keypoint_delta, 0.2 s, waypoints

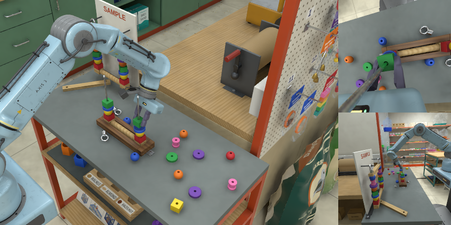R -99 839 948, -34 87 -37, -74 0 68, 29. Camera 963, 1 65 76, 100 -2 0

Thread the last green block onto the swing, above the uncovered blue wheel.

R500511500480501520521501482
